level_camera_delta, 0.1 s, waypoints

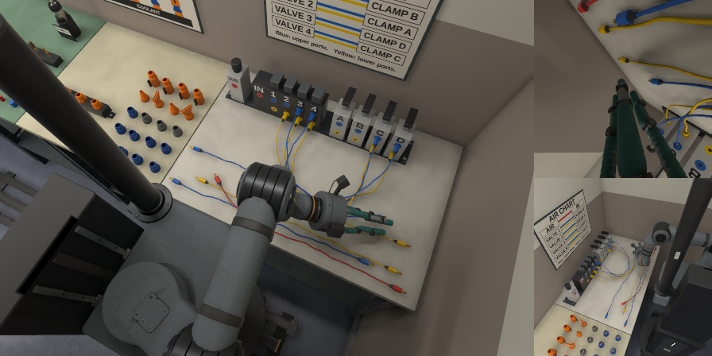R 264 902 267, 91 41 -8, -40 91 3, 27. Base. Camera 979, -4 91 41, 100 5 0

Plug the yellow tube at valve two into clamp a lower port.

R507531473500508500500 B500500500
